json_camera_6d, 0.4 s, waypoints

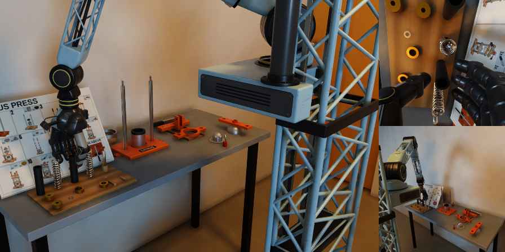R -386 103 1265, -4 93 36, -77 -26 59, 38, tips 0 -32 176, 30 29 178, 0 30 178, -30 30 178. Base. Camera 629, 1 -94 -34
{"arm": {"position": [-0.386, 0.103, 1.265], "rotation": [-0.640, 0.249, -0.727, -0.767, -0.260, 0.586], "gripper": 0.038, "thumb": [0.000, -0.032, 0.176], "index": [0.030, 0.029, 0.178], "middle": [0.000, 0.030, 0.178], "ring": [-0.030, 0.030, 0.178]}, "base": [0.000, 0.000, 0.000]}

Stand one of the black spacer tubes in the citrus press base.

{"arm": {"position": [-0.385, 0.103, 1.265], "rotation": [-0.640, 0.249, -0.727, -0.767, -0.261, 0.586], "gripper": 0.031, "thumb": [0.000, -0.027, 0.176], "index": [0.030, 0.024, 0.178], "middle": [0.000, 0.025, 0.178], "ring": [-0.030, 0.025, 0.178]}, "base": [0.000, 0.000, 0.000]}
